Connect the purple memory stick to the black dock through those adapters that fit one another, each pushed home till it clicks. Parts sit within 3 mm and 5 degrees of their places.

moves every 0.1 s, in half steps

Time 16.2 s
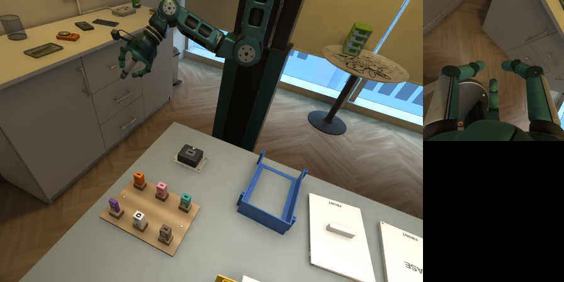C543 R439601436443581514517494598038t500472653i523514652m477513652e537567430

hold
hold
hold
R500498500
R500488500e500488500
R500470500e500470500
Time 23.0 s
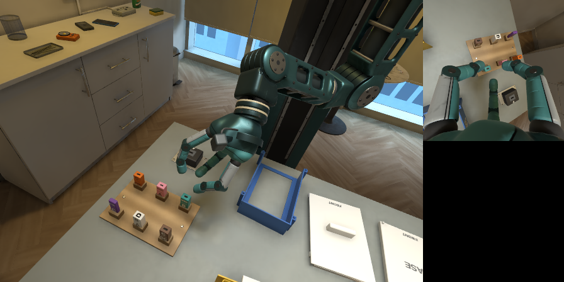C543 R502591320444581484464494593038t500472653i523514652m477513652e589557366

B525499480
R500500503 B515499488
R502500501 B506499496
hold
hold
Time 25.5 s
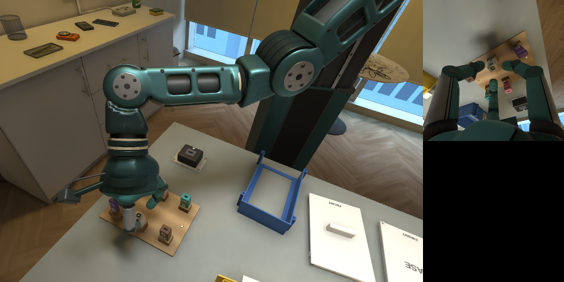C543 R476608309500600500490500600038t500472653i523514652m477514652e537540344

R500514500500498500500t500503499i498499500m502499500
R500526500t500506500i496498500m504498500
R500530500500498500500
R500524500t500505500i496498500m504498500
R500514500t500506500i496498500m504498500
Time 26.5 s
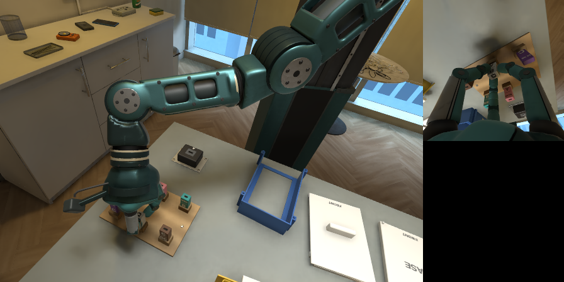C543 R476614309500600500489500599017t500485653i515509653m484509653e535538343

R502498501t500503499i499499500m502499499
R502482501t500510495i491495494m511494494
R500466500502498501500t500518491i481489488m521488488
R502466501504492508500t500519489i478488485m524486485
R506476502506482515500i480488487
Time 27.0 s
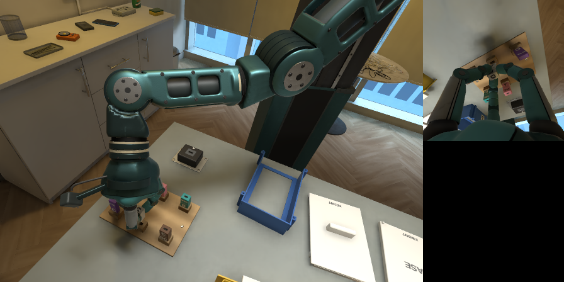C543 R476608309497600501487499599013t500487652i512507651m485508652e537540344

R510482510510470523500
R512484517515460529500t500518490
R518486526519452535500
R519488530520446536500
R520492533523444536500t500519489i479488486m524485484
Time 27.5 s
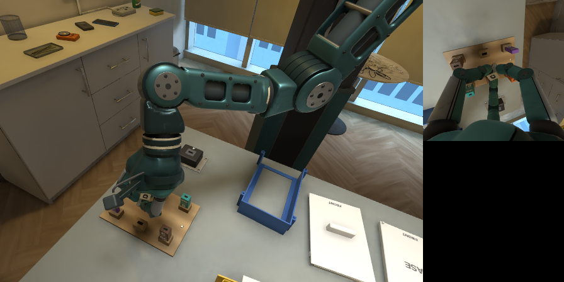C543 R478604314468594508454477586012t500487652i512507651m485508652e551548346

R519496535523444533500t500520489i478488485m525485483
R520498536525442530500m525485483
R519500538525442527500t500520488m525485483
R517500536526440525500
R519500538527440521500
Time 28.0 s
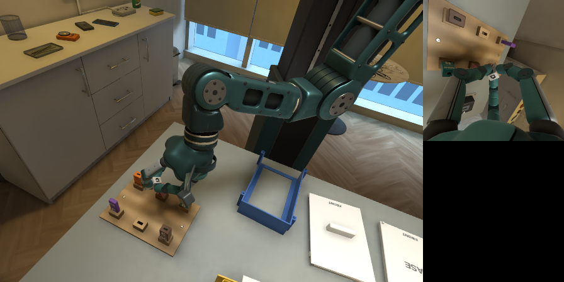C543 R483603324441580502428446544012t500487652i512507651m486508652e567554351

R519500538528438519500
R518500539528438516500
R518500539530438513500m525484482
R516500538531438509500t500523487i476486483m528483480
R516500538532438505500t500525485i473485480m530481477
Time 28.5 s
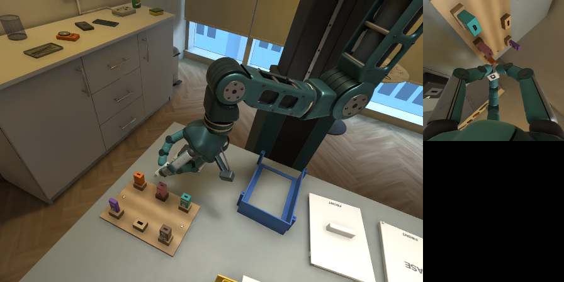C543 R487603334434573485428432485012t500487652i512507651m486508652e577556355

R518500539533438503500m530481477
R518500539534438499500m530481477
R516500541535440494500m530481477
R515498539536442490500m530481477
R515498539537442488500m530481477
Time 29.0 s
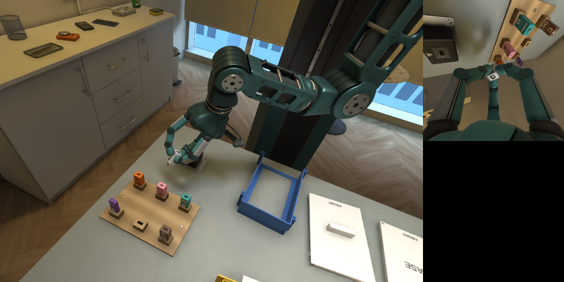C543 R492603345448582475451447430011t500487652i511507651m486508652e578557356

R516498538538442484500m530481477
R518500539537444478500t499525485m530481477
R516500541537448475500t499525485m530481477
R515500539536450473500t499525485m530481477
R514502534533456470500t499525485m530481477
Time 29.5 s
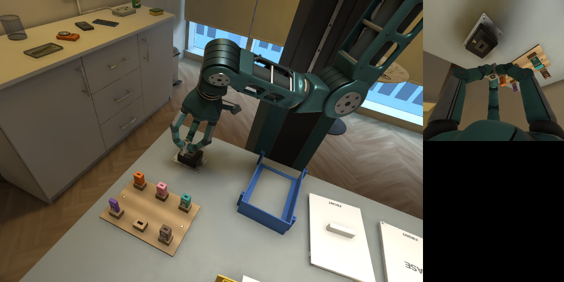C543 R497603356477596485488482402011t500487652i511507651m486508652e573556356

R514504528529464472500t499525485m530480477
R510506520522474479500t499525485m530480477
R507506513514484485500t499525485i474486481m530480477
R504504508509490492500t499525485i474486481m530480477
R502504504505494496500t499525485i474486481m529480477
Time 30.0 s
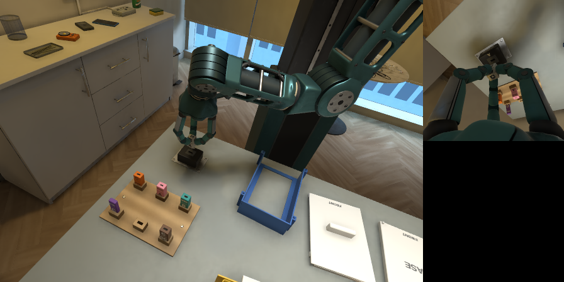C543 R500604361496600500509500400011t500487652i511507651m486508652e568555355

R500506500t499525485i474486481m529480477
R500508500501500498500t499525485i474486481m529480477
Rt499525485i474486481m529480477
Rt499525485i474486481m529480477
Rt499525485i474486481m529480477
Rt499525485i474486481m529480477
Rt499525485i474486481m529480477
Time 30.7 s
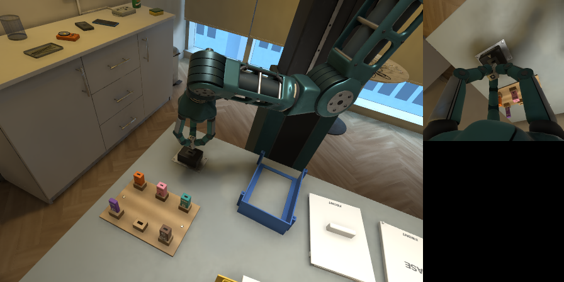C543 R500605361498600501510502400011t500487652i511507651m486508652e568555354

R502502501498498503500t499525485i474486481m529480477
R502504501496496505500t499525485i474486481m529480477
R502508501t499525485i474486481m529479477
R499510502499500502500t499525484i474486481m529479476
R500510500t499525484i474486481m529479476
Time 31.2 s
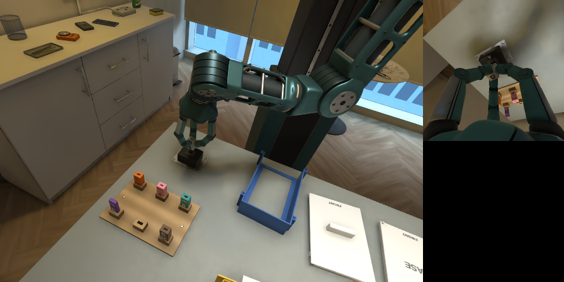C543 R500607362495600499511500401011t500487652i511507651m486508652e570555355

R500508500t499525484i474486481m529479476
R500510500t499525484i474486481m529479476
R500510500t499525484i474486481m529479476
Rt499525484i474486481m529479476
Rt499525484i474486481m529479476
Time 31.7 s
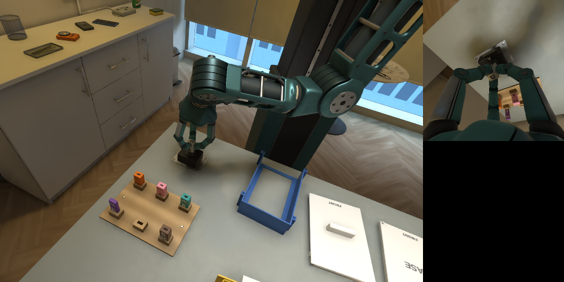C543 R500609362495600499511500401011t500488652i511507651m486508652e570555355

Rt499525484i474486481m529479476
Rt499525485i474486482m529479476
R502502501t499529481i470484477m533477471
R503508500t499531478i468482473m536476466
R503514500t499532477i467482472m537475465
R503518500t499532477i467482472m537475465
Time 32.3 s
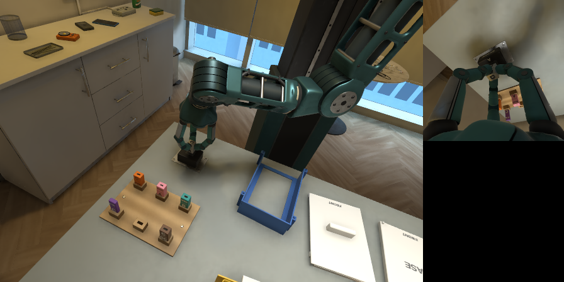C543 R501610362495600499511500401011t500488652i511506651m486508651e570555355

R504520501t499531478i467482473m537475466
R506524499t499531478i468482473m537475465
R506528499t499531478i468483473m537475465
R506522499t499531478i468483473m536475466
Ri466481470m537479468
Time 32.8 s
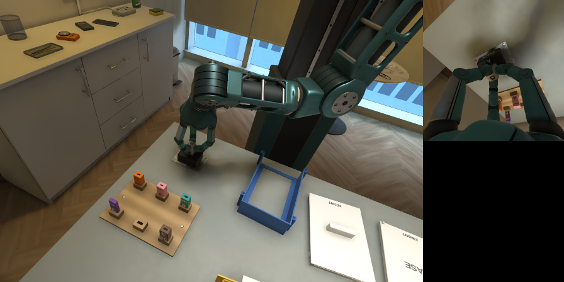C543 R501612362494600500511500401010t500488651i511506650m486508651e571555355

hold
hold
R503512500498500499500
R500504500500498500500
R500500500
R500498500
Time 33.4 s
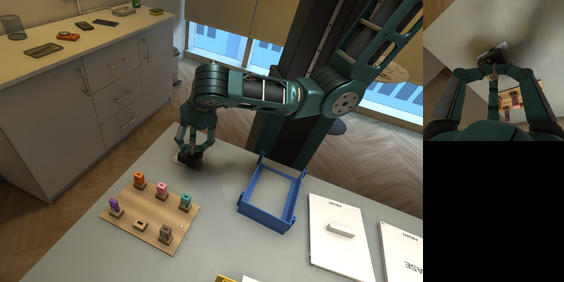C543 R501612362494600500512500401010t500488651i510506650m486508651e571556355

R499496502
hold
hold
R500498500t500517491i481489487m521488487
Rt500501500i499500500m501500500
R500500500t500499500i501500500m499500500
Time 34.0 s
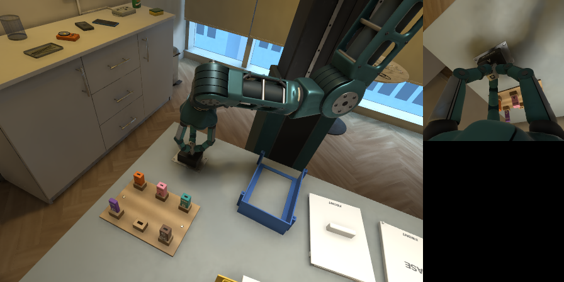C543 R501611362494600500512500401014t500486653i512507651m484509652e571556355

R500498500t500499500i501501500m499500500
R500482500t500499499i501501499m499500499
R500466500499502502500t500498499i501501499m499501499
R500466500494508505500t500490499i508505500m493504499
R503476500489516511500t500487500i511506501m492505500
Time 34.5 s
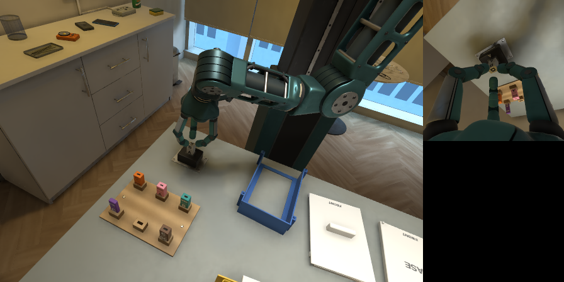C543 R500606362492600498509499400021t500482652i515508650m482510652e572556355

R502482497480528520500t500490501i509505502m494503501
R503482490472538526500t500496501
R504484482468546528500
R504486478465550529500
R502492474464554527500
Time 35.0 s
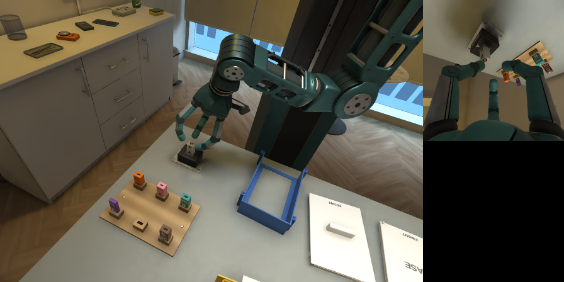C543 R500601358465592481477472407038t500473653i523513652m476514652e581557357

R502496471464556523500
R502498468464558520500
R502500468464558517500
R502502468465560513500
R499502469464562510500
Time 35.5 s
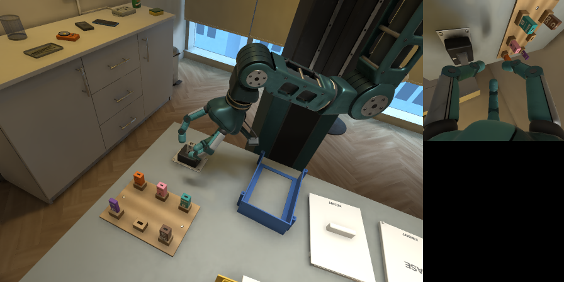C543 R500600349437575481441438449038t500473653i523513652m476514652e590557358

R499504469465562506500
R500504467466562501500
R500504467467562500500
R499504469467562497500
R498504470466562491500
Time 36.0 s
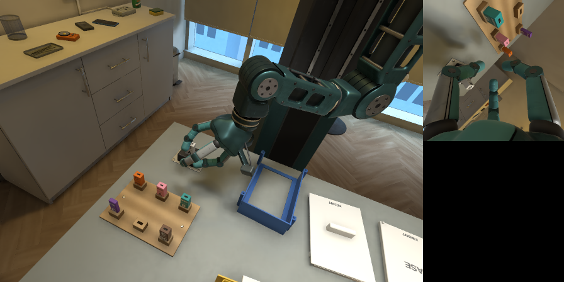C543 R500601340430572498428431509038t500473653i523513652m476514652e591557359

R498504470467562487500
R497506468468562485500
R496504469469562481500
R496504469470560477500
R496504469470558474500
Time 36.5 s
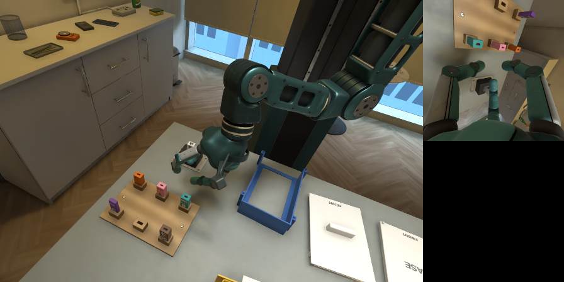C543 R499603333444582511438450560038t500473653i523513652m476514652e583557356

R495506471469558471500
R495504471472558468500
R496506472474556465500
R495506474474552462500
R496508476475546463500
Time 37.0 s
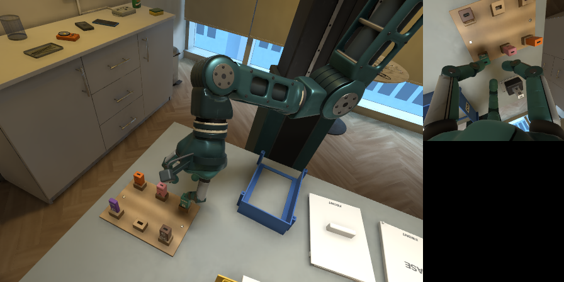C543 R499605324482598508473487595038t500473653i523513652m476514652e569555353

R495508481480540467500
R498512486487528475500
R498514493491518483500
hold
R501502498498502499500
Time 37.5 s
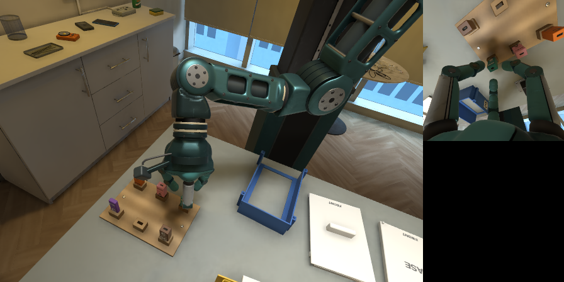C543 R499607322500600500490500600038t500473653i523513652m476514652e562553352

hold
hold
R500514500500498500500t500503500i498499500m502499500
R500528500t500506500i496498500m504497500
R500532500
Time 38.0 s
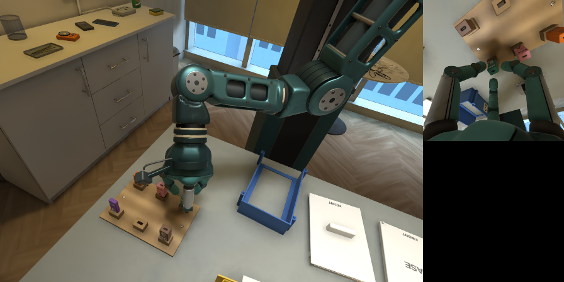C543 R499611321500600500490500599032t500477653i521512652m478512653e562553352

R502526501t500506500i496498500m504497500
R502516501t500506500i496498500m504497500
Rt500506500i496498500m504497500
Rt500506500i496498500m505497500
Rt500506500i496498500m505497500
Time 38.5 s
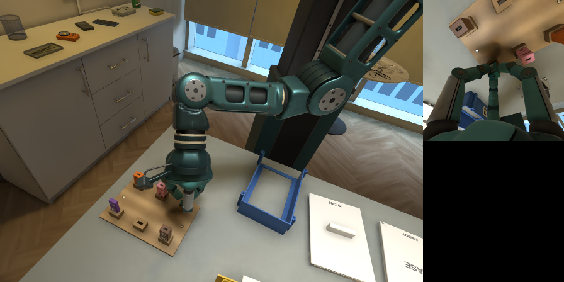C543 R499614321500600500490500599019t500484653i516509652m483510653e562553352

Rt500501500i496498500m501500500
Rt500500499i495497500
R500498500t500507497i494497497m508496496
R500482500t500515493i486492491m518490490
R500468500502496501500t500521489i480488485m525486484
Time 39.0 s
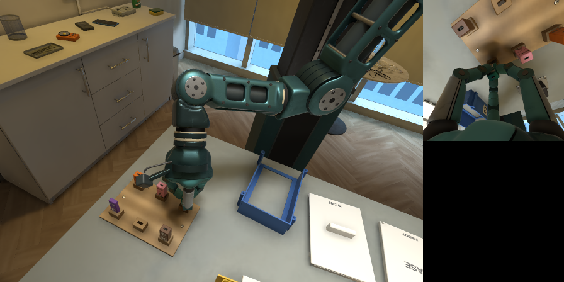C543 R499611321500600500489500599013t500487653i512507652m485509652e562553352

R502472501504490508500i481489487
R502482504509482517500
R504488511515470527500m523486485
R505488516517458534500m523486485
R507488521520450536500
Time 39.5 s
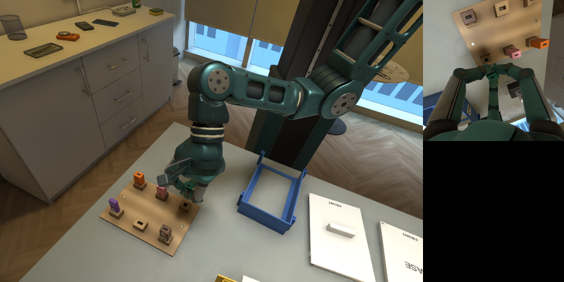C543 R499607324477597508465484592012t500487652i512507651m486508652e569555353

R506488522523448536500
R504490524524446534500
R503492525525444532500i482490489m523485485
R504492528528442529500m523485485
R504492528528440526500m523485485
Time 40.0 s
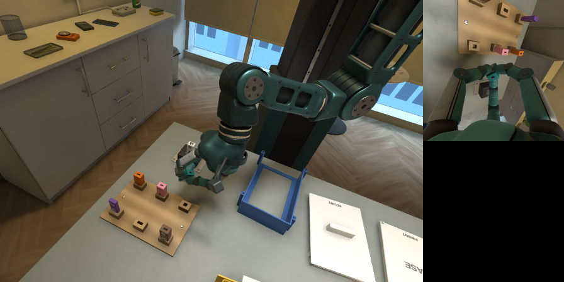C543 R499604331444583508435451557012t500487652i512507651m486508652e581557356

R504492528527440524500m522485485
R504492528528440519500m522485485
R501492528531438516500m522485485
R501492528532438515500m522485485
R499492530533438510500m522485485
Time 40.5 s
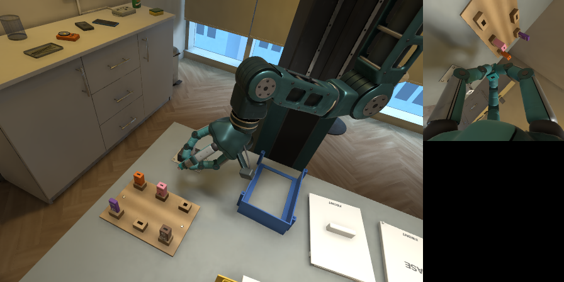C543 R499602338432573494427432507012t500487652i512507651m486508652e589557358

R499492530532438507500t499520489i481489488m524484484
R499492530533438503500t499522487i478488485m526482481
R501492528534438499500t499525485i476486483m529481478
R498490529535440494500t499526484i475486481m530480476
R498490529535440491500t499526484m530480476
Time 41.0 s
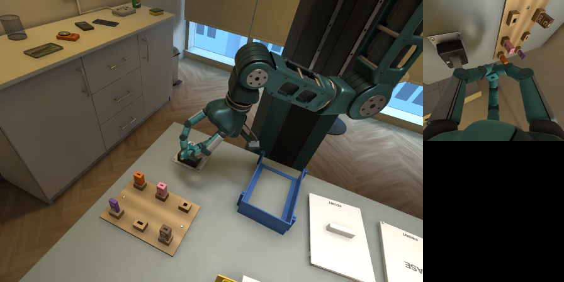C543 R500599346441577478444441442011t500487652i511506651m486508652e589557358

R498490529535440487500t499525484m530480477
R498490529535442484500t499525484i475486482m530479476
R498492529536444480500t499526484m530479476
R498492529536444477500t499525484m530479476
R498492529536446473500t499525484m529479476
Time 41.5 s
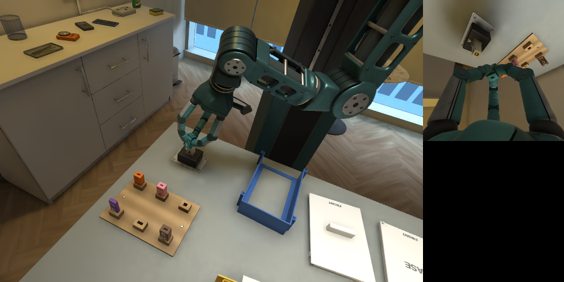C543 R500597355468593480478473406011t500487652i511506651m486508652e579557357

R496492528536450470500t499525484m529479476
R497494523533456470500t499525484m529479476
R498498522526464472500t499525484m529479476
R499500514519476479500t499525484m529479476
R500500510513484487500t499520488i482490488m523482482
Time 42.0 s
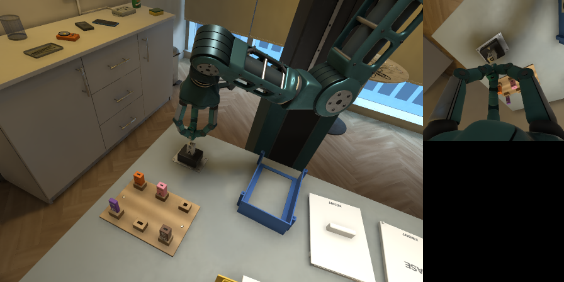C543 R500596361495600498507498400011t500488652i511506651m486508652e568555355

R501502506509490492500t499519489i484491490m521483484
R500504503505494494500t499519489m521482484
R500506500t499519489m522482484
R500506500t499519489m522482484
R500506500t499519489m522482484
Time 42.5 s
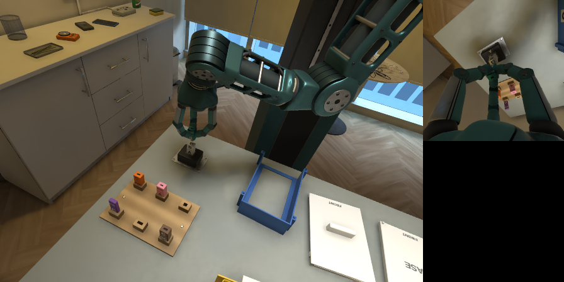C543 R500598361499600501511501401012t500487652i511507651m486508652e566554354

Rt499519489m522482484
Rt499519489i484491491m522482484
Rt499519489m522482484
Rt499520489i484491491m522482484
R503502502499502507500t499520489m522482484
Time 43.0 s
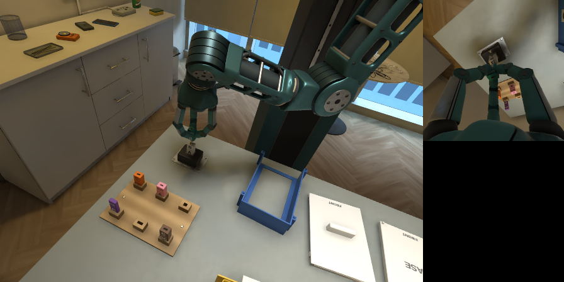C543 R500598361498600501510501401012t500487652i512507651m486508652e566554354

R506506502499502514500t499520489m522482484
R506510502t499520488i484491490m522481483
R503510500t499521488i483491490m523481483
R500510500502500501500t499521488i483490489m523481482
R498508499t499522487m524480481
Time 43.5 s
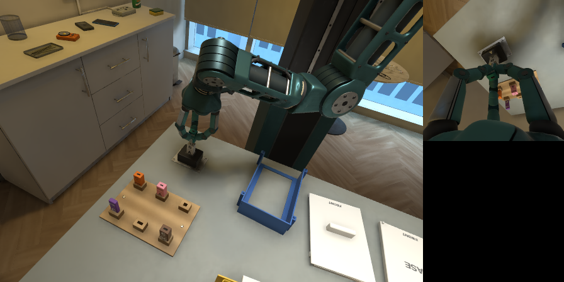C543 R501600362492600501510502400012t500487652i512507651m486508652e571555355

R500508500t499522487i482490489m525480481
R500508500t499523486i481490488m525480480
Rt499523486m525479480
Rt499525484i479488485m528478476
R500504500t499526483i477487484m530477475
